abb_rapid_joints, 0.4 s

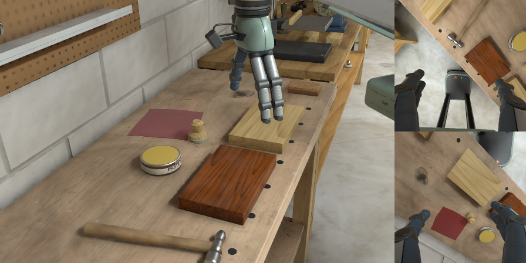R joints 39 114 135 0 -114 -127, 445 -489 274, 0 0 -100, 3 100 0, 113, tips 0 -66 146, 12 64 147, -12 64 147. L joints -16 113 267 0 -113 106, 659 -6 314, 0 0 -100, 0 -100 0, 126, tips 0 75 145, 12 -74 147, -12 -74 147. Torso joints 664. Camera 969 613 615, -28 -84 -47, -94 34 -5
T_ROB_R: MoveAbsJ [38.9,113.9,134.9,0.1,-113.9,-127.0], vmax, fine, tool0;
T_ROB_R: g_MoveTo 113.0;
T_ROB_R: Set_thumb [0.0,-65.9,146.2];
T_ROB_R: Set_index [11.5,64.2,147.3];
T_ROB_R: Set_middle [-11.5,64.2,147.3];
T_ROB_L: MoveAbsJ [-16.1,112.7,266.5,0.0,-112.7,106.1], vmax, fine, tool0;
T_ROB_L: g_MoveTo 126.1;
T_ROB_L: Set_thumb [0.0,75.2,145.4];
T_ROB_L: Set_index [11.5,-74.1,146.5];
T_ROB_L: Set_middle [-11.5,-74.1,146.5];
Set_torso [664.0];

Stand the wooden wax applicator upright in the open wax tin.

T_ROB_R: MoveAbsJ [37.9,112.4,135.1,0.3,-111.1,-108.8], vmax, fine, tool0;
T_ROB_R: g_MoveTo 88.0;
T_ROB_R: Set_thumb [0.0,-55.3,145.4];
T_ROB_R: Set_index [11.5,47.2,146.6];
T_ROB_R: Set_middle [-11.5,47.2,146.6];
